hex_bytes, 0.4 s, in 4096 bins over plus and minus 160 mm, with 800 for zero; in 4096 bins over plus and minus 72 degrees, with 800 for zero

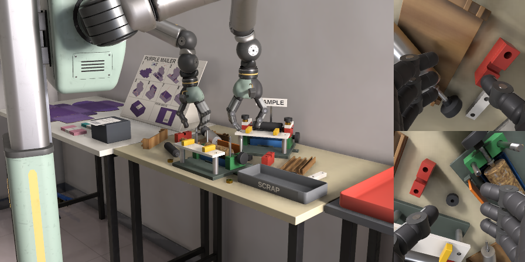R 154 346 1441, -1 100 2, -99 -1 -12, 46, tips 0 -33 145, 23 31 147, 0 31 147, -23 31 146. L -16 413 1724, 8 100 -1, -91 8 42, 46, tips 0 33 144, 23 -31 146, 0 -31 146, -23 -31 146. Base. Camera 485, 0 25 97, 100 1 0

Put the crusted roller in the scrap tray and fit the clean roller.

764B9296A82780D51BA2880080080080080080080080080080080080080863680E84D7C35B8A11800800800800800800800800800800800800800800800
